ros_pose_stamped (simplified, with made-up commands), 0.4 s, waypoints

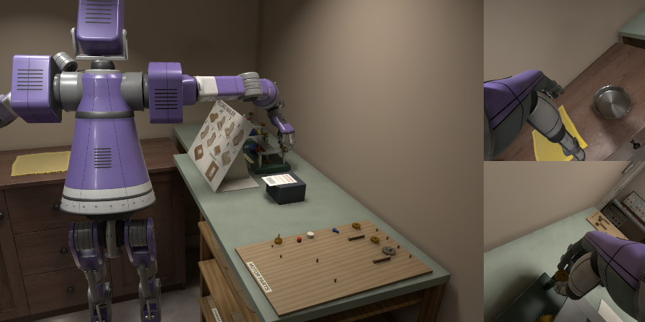R 295 -687 109, 0 0 -100, -87 -49 0, 21, tips 15 29 124, 24 64 124, 6 65 125, -10 43 56. L 496 175 245, 0 0 -100, -100 0 0, 96, tips 15 12 123, 21 -106 124, 4 -106 125, -13 -107 122. Base. Camera -1251 -187 725, 90 -18 -39, -18 -98 4
right_pose: {position: {x: 0.2949, y: -0.6870, z: 0.1092}, orientation: {x: 0.862, y: -0.507, z: 0.000, w: 0.000}}
right_gripper: {position: 0.0208}
right_thumb: {thumb_x: 0.0154, thumb_y: 0.0290, thumb_z: 0.1238}
right_index: {index_x: 0.0239, index_y: 0.0643, index_z: 0.1243}
right_middle: {middle_x: 0.0062, middle_y: 0.0654, middle_z: 0.1250}
right_ring: {ring_x: -0.0100, ring_y: 0.0425, ring_z: 0.0558}
left_pose: {position: {x: 0.4961, y: 0.1750, z: 0.2449}, orientation: {x: 0.707, y: -0.707, z: 0.000, w: 0.000}}
left_gripper: {position: 0.0960}
left_thumb: {thumb_x: 0.0150, thumb_y: 0.0120, thumb_z: 0.1231}
left_index: {index_x: 0.0211, index_y: -0.1057, index_z: 0.1242}
left_middle: {middle_x: 0.0040, middle_y: -0.1062, middle_z: 0.1253}
left_ring: {ring_x: -0.0125, ring_y: -0.1069, ring_z: 0.1215}
base: {forward: 0.0000, left: 0.0000, turn_left: 0.000}

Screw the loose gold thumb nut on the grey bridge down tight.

right_pose: {position: {x: 0.2933, y: -0.6874, z: 0.1092}, orientation: {x: 0.984, y: -0.176, z: 0.000, w: -0.001}}
right_gripper: {position: 0.0235}
right_thumb: {thumb_x: 0.0151, thumb_y: 0.0284, thumb_z: 0.1236}
right_index: {index_x: 0.0239, index_y: 0.0660, index_z: 0.1243}
right_middle: {middle_x: 0.0062, middle_y: 0.0668, middle_z: 0.1249}
right_ring: {ring_x: -0.0100, ring_y: 0.0426, ring_z: 0.0558}
left_pose: {position: {x: 0.4956, y: 0.1751, z: 0.2453}, orientation: {x: 0.707, y: -0.707, z: 0.000, w: 0.000}}
base: {forward: 0.0000, left: 0.0001, turn_left: 0.000}
